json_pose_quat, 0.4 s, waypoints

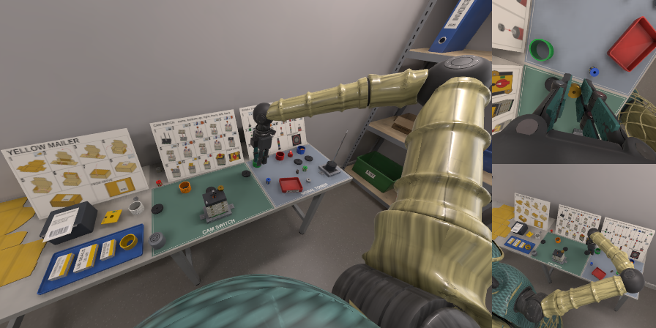R 669 -313 126, 0 0 -100, -100 -8 0, 20. Base. Camera 129 -32 636, 70 -27 -66, -36 -93 0
{"arm": {"position": [0.669, -0.313, 0.126], "rotation": [0.001, -0.736, 0.677, 0.001], "gripper": 0.020}, "base": [0.000, 0.000, 0.000]}

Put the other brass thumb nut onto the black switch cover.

{"arm": {"position": [0.608, -0.199, 0.163], "rotation": [-0.002, -0.858, 0.513, 0.005], "gripper": 0.010}}
